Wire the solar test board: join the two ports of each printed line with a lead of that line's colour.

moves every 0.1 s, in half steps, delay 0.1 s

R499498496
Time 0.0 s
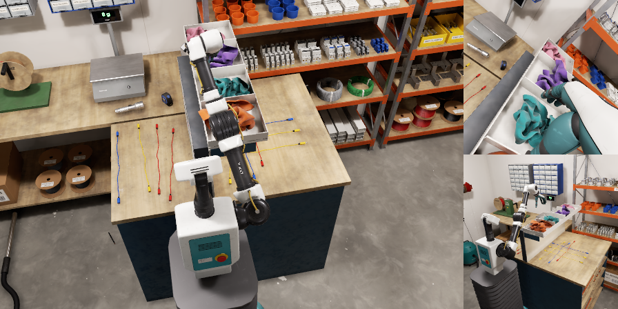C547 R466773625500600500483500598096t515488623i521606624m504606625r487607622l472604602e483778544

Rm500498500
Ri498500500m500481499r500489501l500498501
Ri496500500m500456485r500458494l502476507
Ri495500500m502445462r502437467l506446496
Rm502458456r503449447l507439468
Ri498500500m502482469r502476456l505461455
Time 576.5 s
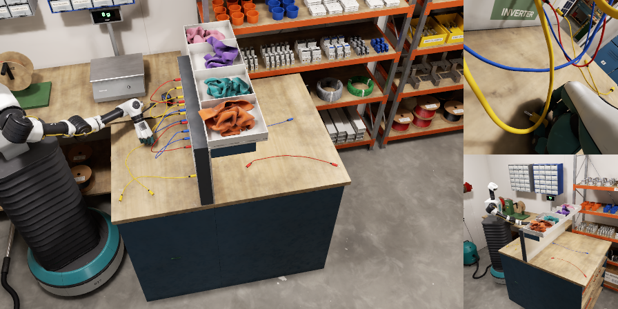C547 R379923667507600498546495411001t518535606i518556608m507545563r490543556l478542551e303864639

hold
hold
R497496499
R497494497
hold
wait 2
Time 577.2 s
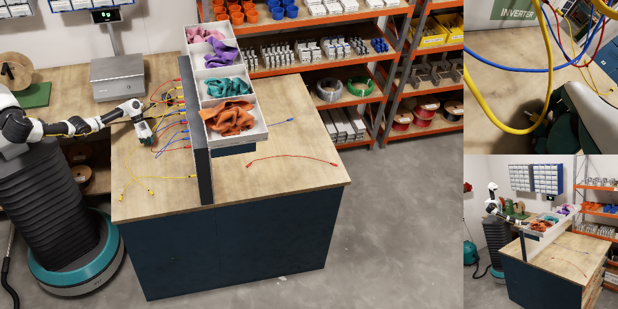C547 R379923666507600498546495411001t518535606i518556608m507545563r490543556l478542551e303864639

Rt501509496i502491495
Rt500501499i500498499
Rt500498500i500502500
Rt500496501i499504500
Rt500493500i499509499m500499502r500499501l500499501
Rt499489500i498511499m500499506r500498504l500499504
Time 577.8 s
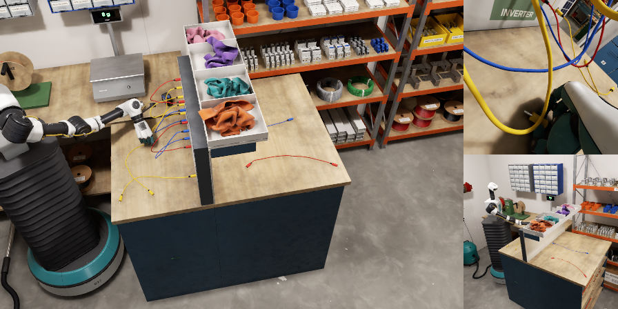C547 R379923666507600498546495411006t518532606i518560608m507545563r490543556l478542551e303864639

Rt499495500i499507500r500499503l500499503
Rm500500506r500499507l501499505
Rm500500506l501499504
Rt500501500l501499504
R496494501r500500502
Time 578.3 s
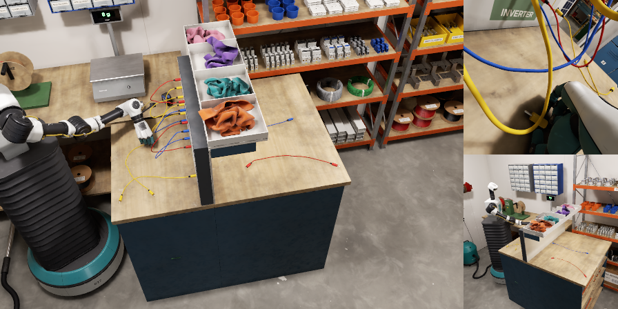C547 R379923666507600498546495411016t517525607i517568608m507544572r490541564l479539557e303864639

R496486501m499500502r500500502
R498478501l500500501
R497468499m500500501
R498460501
R496458501
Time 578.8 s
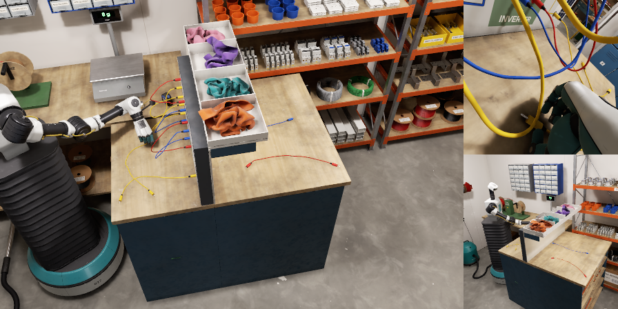C547 R379918666507600498546495411015t517526607i517568608m506544574r490541566l478539559e302865639

R496464501
R497480499
hold
R497496499
hold
hold
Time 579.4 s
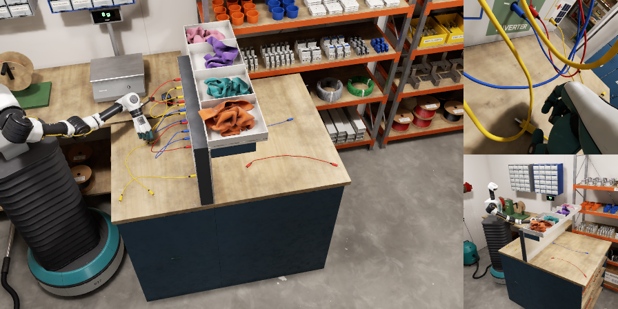C547 R379913666507600498546495411015t517526607i517568608m506544574r490541566l478539560e302865639

R498498501501492508500t500501500i500499500
R497500499504482516500t501504499i501495498m500500499r500500499l501500499
R497502497507468525500t501504500i501495500m499500500r500499500l501500500
R494504496509458531500t501504498i501496498m500500499r500500499l500500499
R489502493510450533500t500502500i500499500m500500501r500500501l500500501
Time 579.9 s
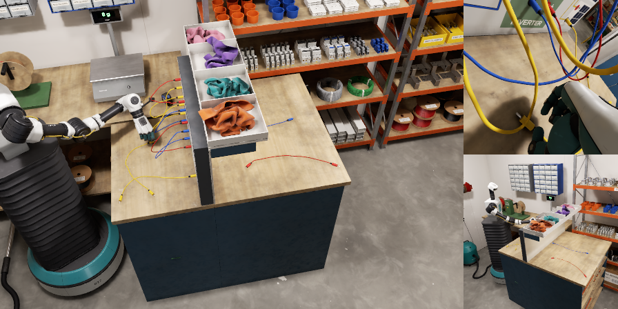C547 R378914666493600501560505420010t518529606i518564607m506544574r490540566l479539559e302866637

R485498493511446530500t500502499i500496499m500500499r500500499l500500499
R481494494511446526500t500500501i500500501m500500501r500500501l500500501
R479490495510444522500t500503499i500496499m500500499r500500499l500500499
R476490492511442517500t500499501i500502501m500500501r500500501l500500501
R474488492512442515500
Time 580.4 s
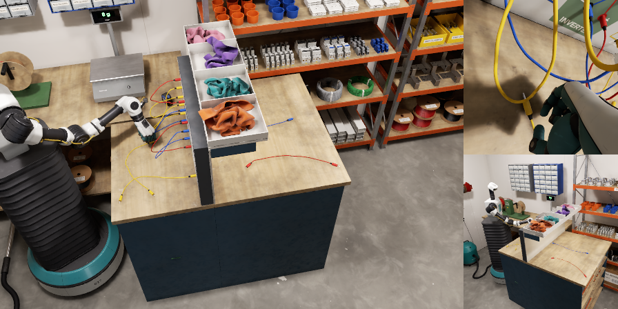C547 R373913664469595500587529459005t518532605i518561607m506544574r490540566l478539559e301872631

R471488491513442512500
R472488493513440508500
R473490491512440504500
R476490492513440500500
R478492493512440498500
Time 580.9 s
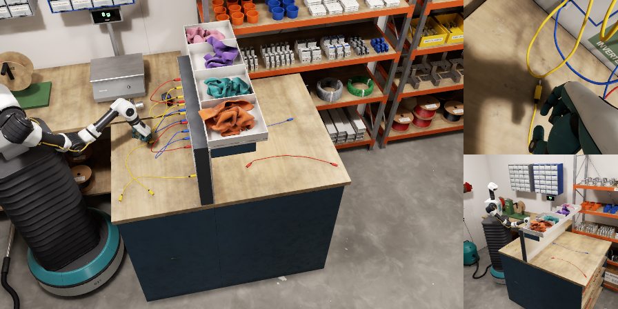C547 R367911662464593492592537512008t518531606i518564608m506544574r490540566l478539560e296879625

R481494494512440493500
R485498495514440491500
R488500496512440487500
R495502498511442483500
R498504501512444481500
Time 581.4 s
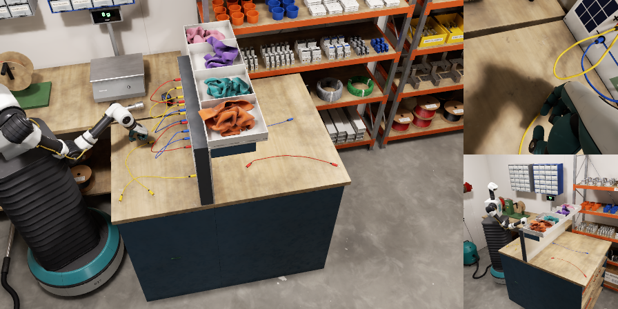C547 R364911660478596486574526562008t518531606i518564608m506544574r490540566l478539560e292884617

R503506501511444479500
R508504504512446474500
R513504506511446471500
R518504508510448469500
R521504510510450469500
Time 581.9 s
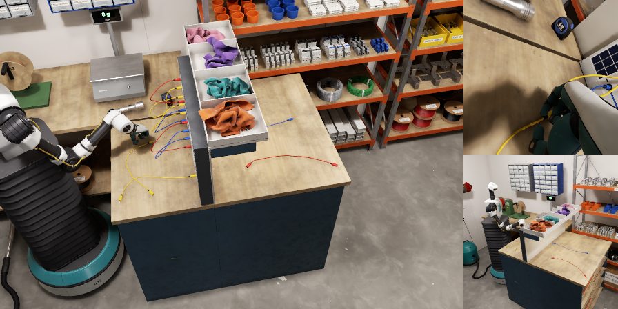C547 R367913661506599491538506592008t518531606i518564608m506544574r490540566l478539560e291888609

R523504511511450466500
R523502511512452462500
R524498513511454460500
R524494513510456458500
R522494513510456456500
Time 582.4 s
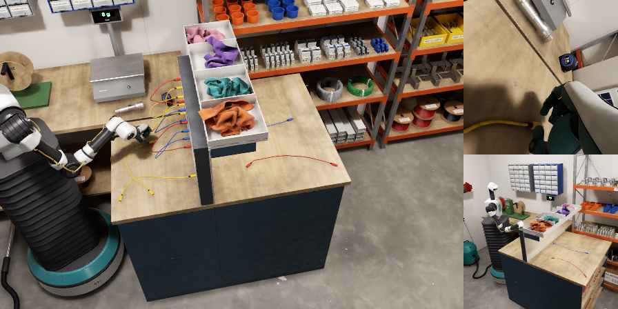C547 R374914665535593508499492600008t518531606i518564608m506544574r490540566l478539560e293890601

R517494511511458455500
R512490509511460455500
R504490505508470463500
R501494502505480473500
R498498501503490486500
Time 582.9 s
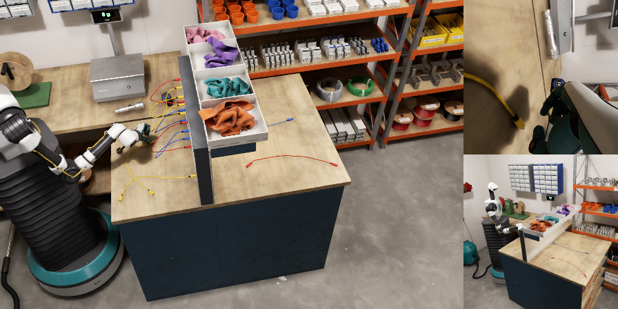C547 R380912668561571534459492591008t518531606i518564608m506544574r490540566l478539560e295890592

R498496501
hold
hold
R498506501
R498516501
R499526503499500498500
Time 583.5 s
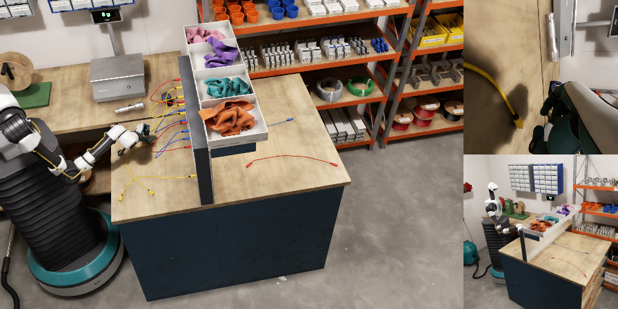C547 R380912668563568536456493590008t518531606i518564608m506544574r490540566l478539560e295890591

R499530503501500497500
R498532501
R497530499
R498522501
R498512501
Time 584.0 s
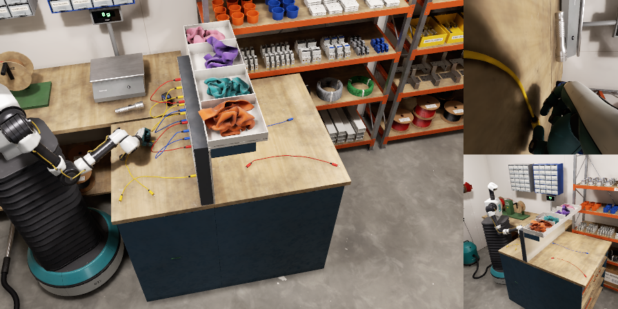C547 R380920668564568537456493590008t518531606i518564608m506544574r490540566l478539560e293891591

R498506501
hold
hold
Rt502499501
Rt502504501i500495500
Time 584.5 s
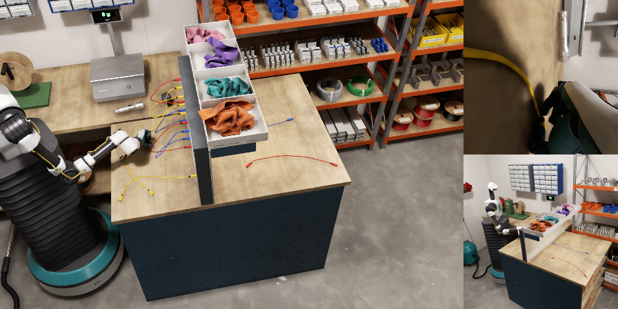C547 R380922668564567537456493590007t516531605i518564608m506544574r490540566l478539560e293891591

hold
Ri500495500
Ri500495500
Rt501498500i500499499
Rt502507496i502491495m500500498r500500498l501500498
Rt503517490i504483488m500500497r500500497l501500497
Rt504524485i505477484m500500497
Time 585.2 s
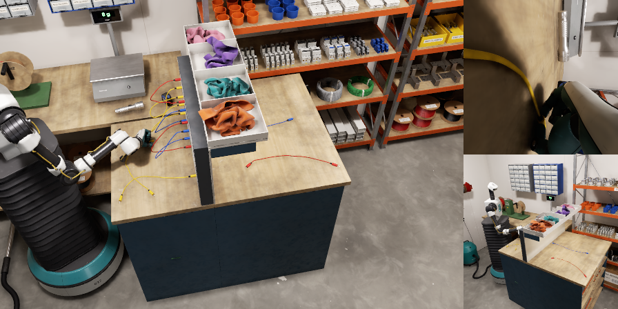C547 R380922669564567537456493590002t516534605i518559607m506544574r490540566l479539560e293891591

R496500499m500500497r500500497l501500497
R496490499t505524484i506476483m500500497r500500497
R492476496i506476481m500500497l501500498
R483440487497500499500t504523484i505477483m500500497r500500497l500500498
R473408474495502498500t502520487i504481486m500500497l500500498
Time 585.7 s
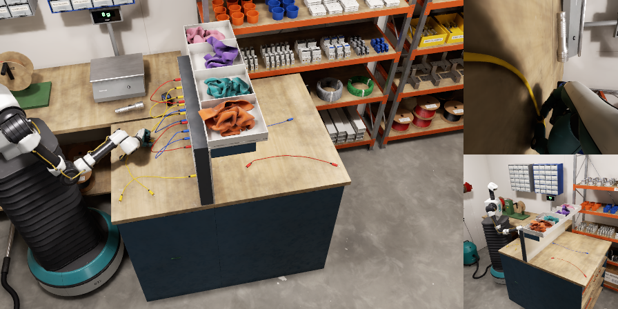C547 R380920668564568537456493590001t518535606i518558608m506544569r490540561l479539555e293891590

R477392453492502496500t501516490i504485490m500500497r500501497l500500498
R487394435489504498500i503485490m500500497r500501497l500501498
R507406419489504498500t501518488i504482488m500500497l500501498
R524416408489504498500t502521486i505480486m500501498r500501498
R538430401489504498500t502523483i505478483m500501498l500501499
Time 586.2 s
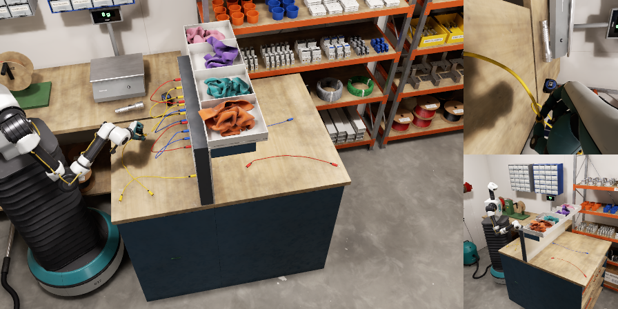C547 R377896654566569530459500591001t518535607i518558608m506544564r490541557l479540552e296890578

R549438401489506498500t502523484i505479484m500501499r499501499
R557450400489506498500t501519487i504482487m500501498r499501499l500501499
R564460402490508497500t500514491i503486491r500501498l500501499
R571470404490508497500t500512493i503488493r500501499
R576478404490508497500r500502499
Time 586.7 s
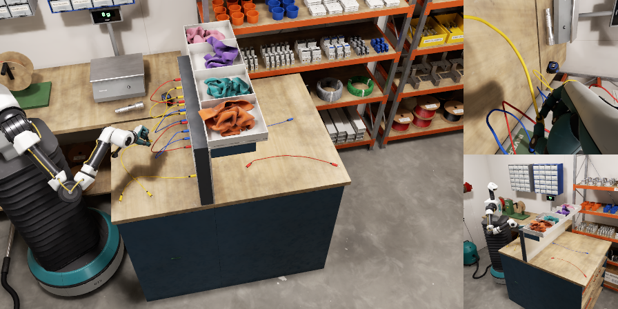C547 R391882627569570520464510593002t518535607i518558608m506545561r490542556l478541551e314866543

R581488407490508497500m500500501
R584500408490510497500
R586514415492510496500
R588526421490512495500
R591544435490514495500t505511494i494489492r500500501l500500501
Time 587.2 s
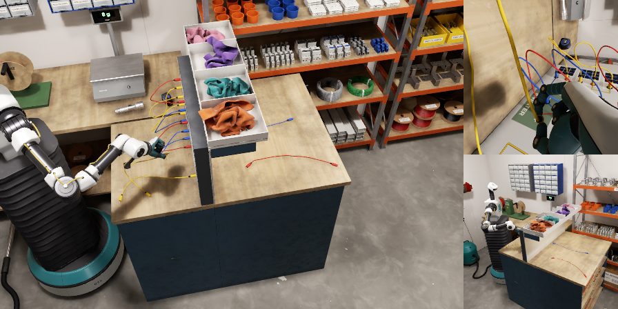C547 R413881602572569509471518594000t515537605i527555608m506546562r490544555l478542550e321848533

R587556453490514495500t505513492i494487490
R571550478492512496500t506516490i497483488
R551532499495510498500t506520488i503480486
R526512508t505522486i504479484
R505502507497502499500t504524484i505478483
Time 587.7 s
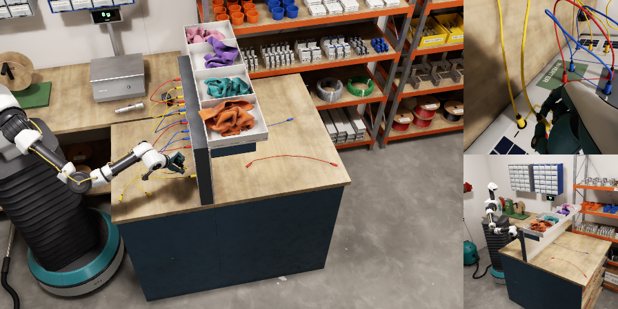C547 R434892591574568496482525595001t518536605i519557608m506546562r490544556l478542551e327859552

R496496501t504522485i505479484
Rt503518489i504482488m500500499r500500499l500500499
Rt502514492i503486491m500500498r499501498l500501498
Rt501510495i502489494m500500499l500501499
Rr500500499l501500500
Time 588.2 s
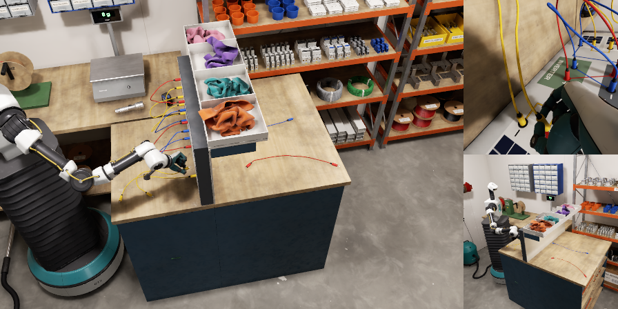C547 R435893592574567495483526595000t519536605i518557608m506546561r490544555l477542550e328860554

Rm500500501r500499501
hold
hold
hold
hold
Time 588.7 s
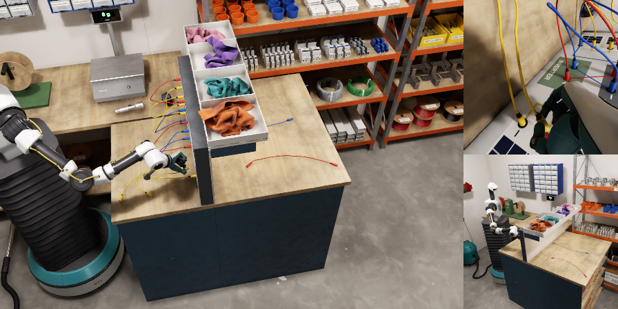C547 R435893592574567495483526595001t519535606i518557608m506546562r490543555l478542550e328860555

hold
hold
hold
hold
hold
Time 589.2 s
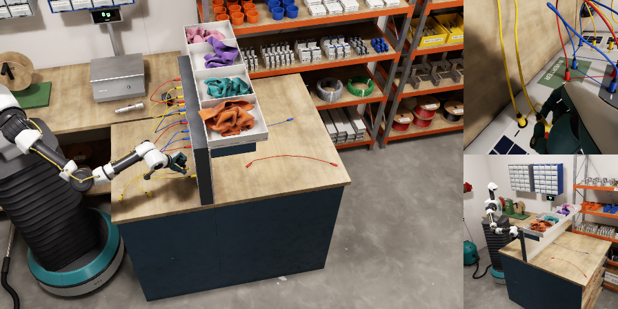C547 R435893592574567495483526595001t519535606i518557608m506546562r490543556l478542550e328860555

R500498500498498507500
R504500499497498514500
R504500499495498517500
R504500499495498517500
R504500499496498518500
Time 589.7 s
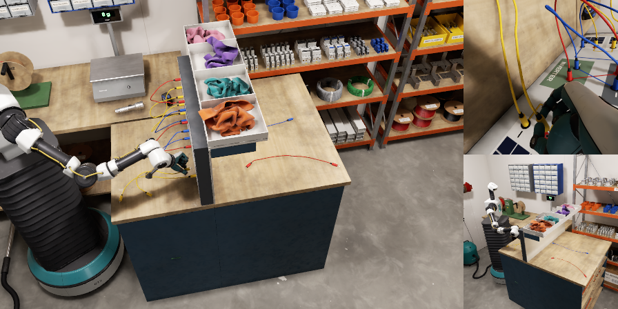C547 R436894591567574494479526594001t519535606i518557608m506546562r490543556l478542550e332858560

R502498499497498516500
R498498501497498510500
hold
hold
R496494499500500500500
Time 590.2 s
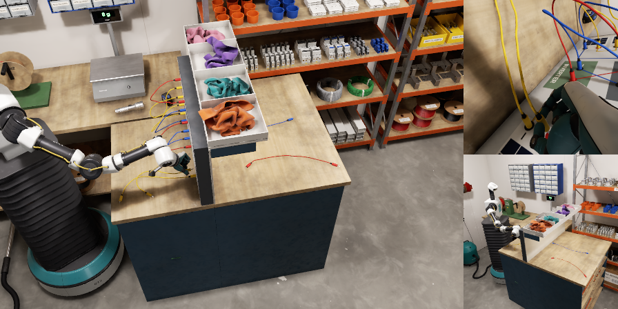C547 R436895591560580494475526593001t519535606i518557608m506546562r490543556l478542550e337854568

hold
hold
hold
Rt500511495i503489493m500500501l500500501
hold
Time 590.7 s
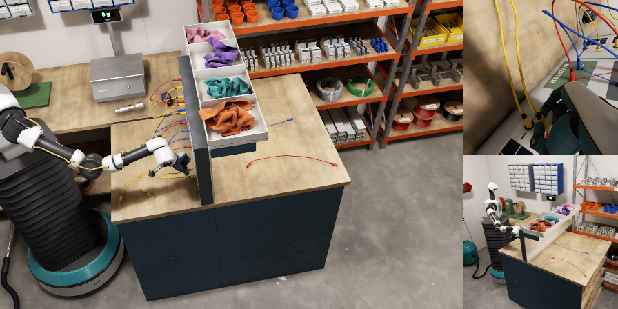C547 R436895591560580494475526593001t519535606i519557608m506546562r490543556l478542550e337854568

hold
hold
hold
hold
Rt504510495i494490493
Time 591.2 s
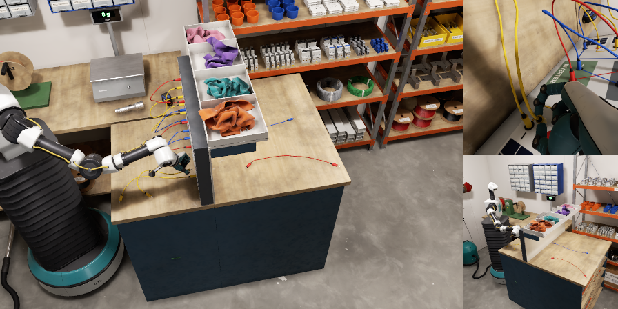C547 R436895591560580494475526593000t515537605i527555607m506546563r490543556l478542551e337854568

hold
hold
Rt505510495
hold
hold
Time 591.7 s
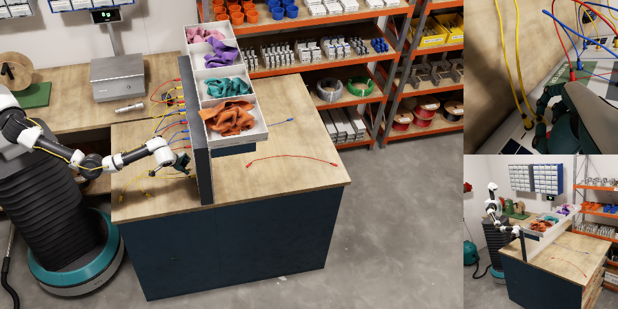C547 R436895591560580494475526593000t517536605i524557608m506546563r490543556l478542551e337854568

hold
hold
R496494501501508496500
R496492501502516493500t505510495i497488492
R496492499501518491500
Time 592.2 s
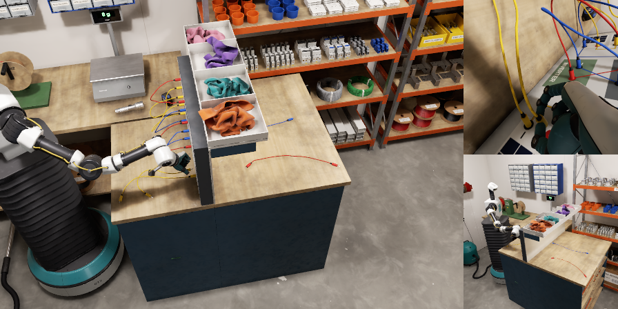C547 R436895591561579492479526594000t517536605i524557608m506546563r490543556l478542551e336854567

R496492501501518491500
R496492501501520491500i502490494
R496492501501520491500
R498492501501518491500
R498494501501518491500
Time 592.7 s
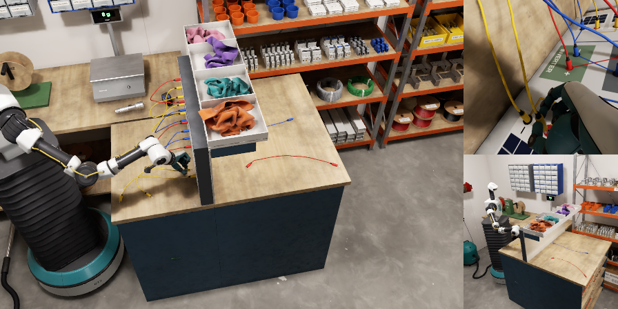C547 R437894591565574482498526597001t521535606i521557608m506546563r490543556l478542551e331860563

Rt500511494i500489493
R496496501501504497500
hold
hold
hold
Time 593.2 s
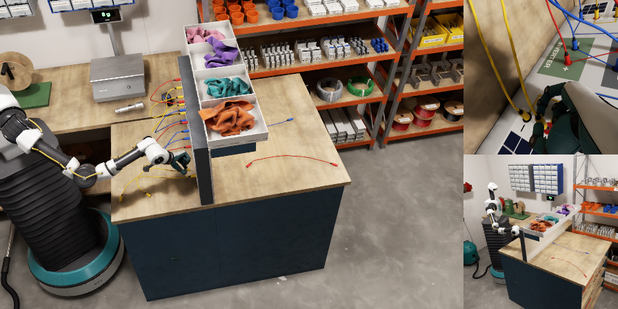C547 R437893591566572478505525597001t520535605i524556607m506546563r490543556l478542551e329862562

hold
Ri497488493
hold
hold
Ri500489493
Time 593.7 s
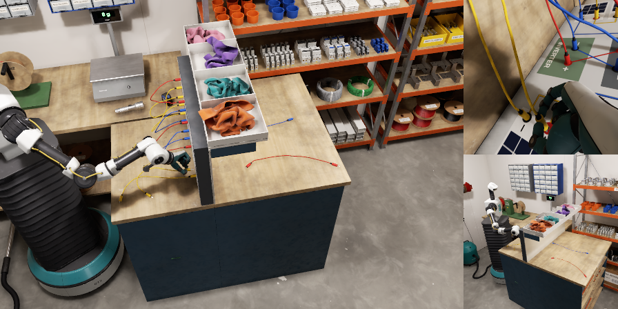C547 R437893591566572478505525597001t520535606i521557608m506546563r490543556l478542551e329862562

hold
hold
Ri497488492
hold
hold
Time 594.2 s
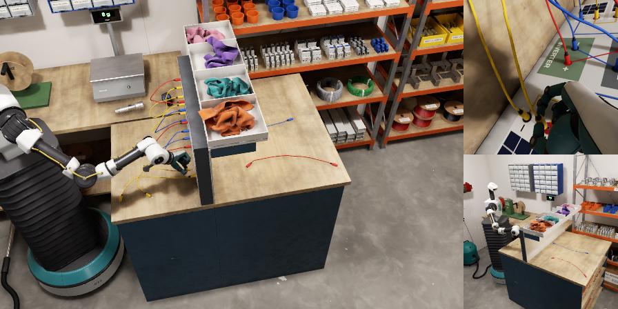C547 R437893591566572478505525597001t520535605i521557607m506546563r490543556l478542551e329862562

Ri502491495
hold
hold
Ri500489494
hold
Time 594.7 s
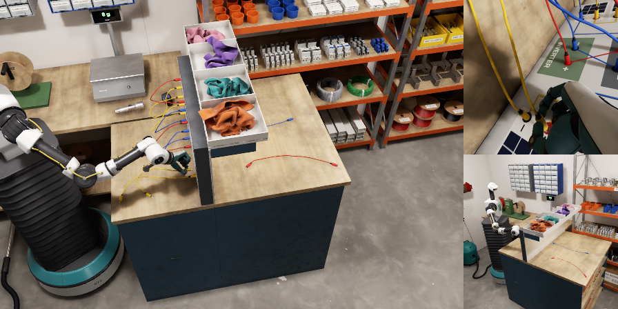C547 R437893591566572478505525597001t520535605i521557608m506546563r490543556l478542551e329862562

hold
Ri502490494
hold
hold
hold
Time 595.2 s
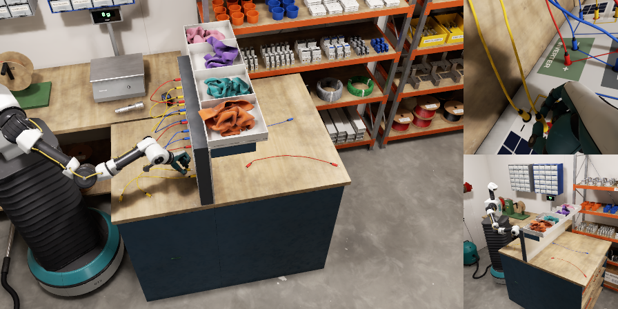C547 R437893591566572478505525597001t521535606i520557607m506546563r490543556l478542551e329862562

R496496501499494503500
R498496501499490503500
R498496501499488503500
R498498501499488503500
R498496501501486502500
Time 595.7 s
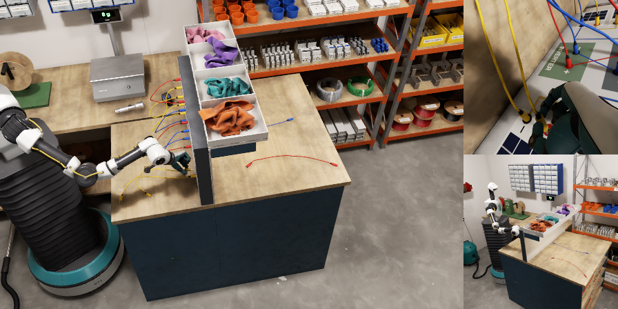C547 R437894591566573482498526597001t521535606i520557607m506546563r490543556l478542551e331861562

R498498501501488504500
R498498501499488504500
R498498501499488503500
R496498501499488503500t500512495
R498496501499488503500
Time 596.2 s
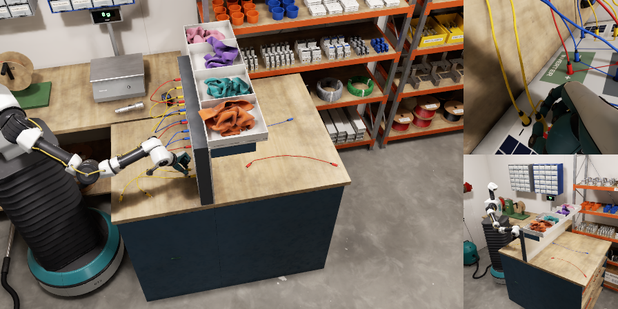C547 R437894592565575489486526596001t521535606i520557607m506546563r490543556l478542551e333858564

R498498501499488504500
R498498501499486504500
R496498501499486503500
R496496501499488503500
R498496501
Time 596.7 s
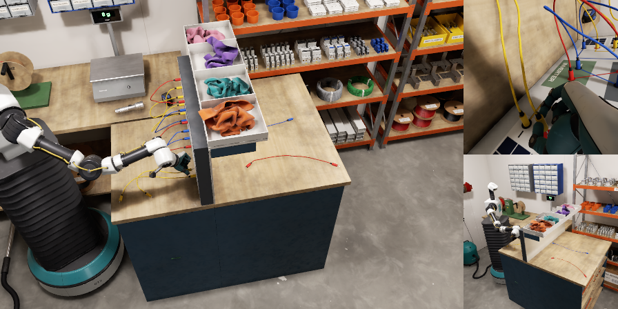C547 R438895592564577496475526593001t520535606i520557608m506546563r490543556l478542551e336854567

R501496502
R505496502
R507496502t500511494
hold
R503494501t499514493i501487492
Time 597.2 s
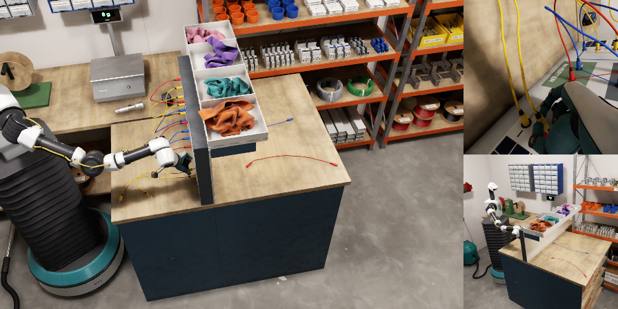C547 R439895592563578497472526593001t520535606i520557607m506546563r490543556l478542551e339852570

Rt500516491i502485490
Rt500519489i502482488
Rt500521487i503480486
Rt501523485i505479485
Rt501524484i505478483
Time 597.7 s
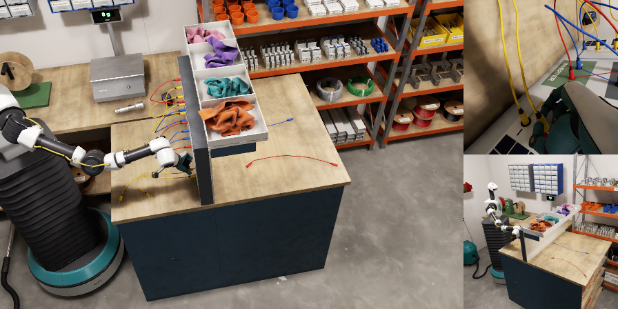C547 R440895592563578497472526593001t520536605i519557607m506546563r490543556l478542551e339851571

hold
hold
R489494500
R485494499
Rt501522485i505479484
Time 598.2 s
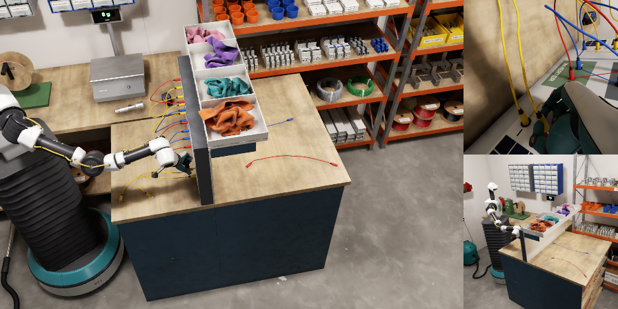C547 R439895592563577497473526593000t520536605i519557607m506546563r490543556l478542551e339852570

R491494499t500518489i504482488m500500499r500501499l500500499
Rt499514492i503486491m500500498r500501498
Rt499510495i502489494
Rm500499500r500500499l501500500
Rm500500501r500500501
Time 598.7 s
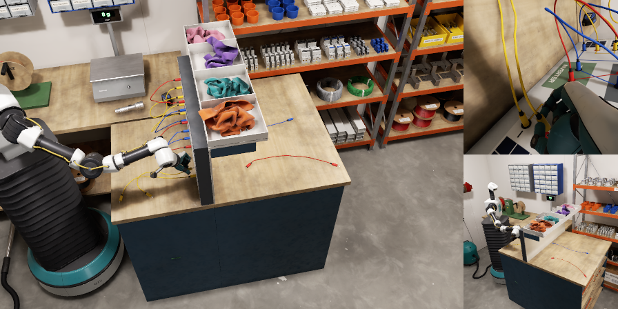C547 R438895592563577497473526593001t518536605i518557608m506546561r490544554l477542550e337853568

R494496502
hold
hold
hold
R495496498502504499500
R497498497501508497500
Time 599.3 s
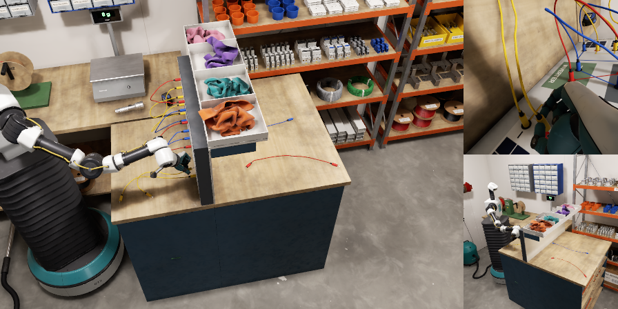C547 R438895592563577497473526593001t518536606i518557608m506546562r490544555l478542550e337853568

R499498496499510498500
R499498496499508498500
R499498498500506500500
R500498500
R503496503
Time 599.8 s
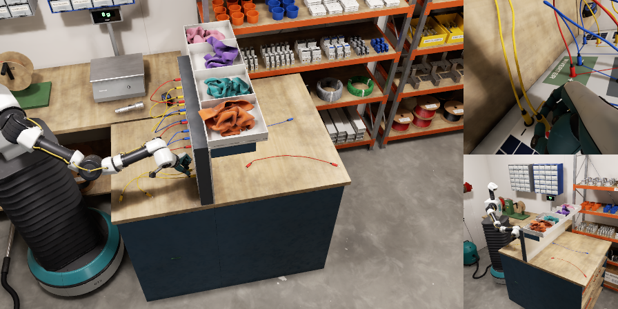C547 R438896591563577493480526594001t518536606i518557608m506546562r490544555l478542550e336855567

R503496503
R501494502
hold
Rt501513493i503486491m500500501r500499500l500500501
Rt500510495i502488493
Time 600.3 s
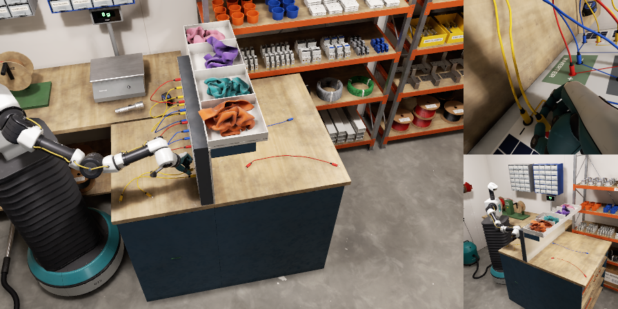C547 R439896591563577493479526594001t518536605i518557608m506546562r490544555l478542550e337854569

hold
R496492501
R497488503t501513493i503486491
R497486503499502498500t501516491i503484489
R497486503t501518489i504482487
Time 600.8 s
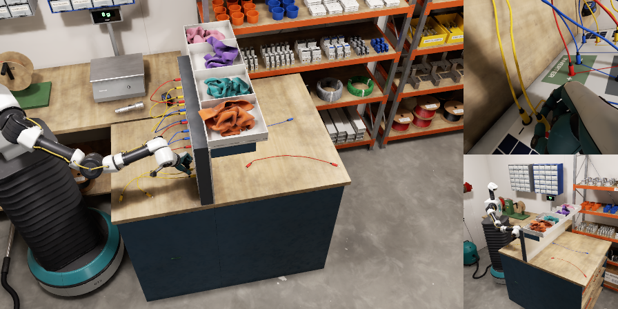C547 R439895591563577493480526594001t518535605i518557608m506546563r490543556l478542551e337854569

R499488503t502520487i505480485
R501490504t502523485i504478483
R504490505i505477482
R506490504
hold
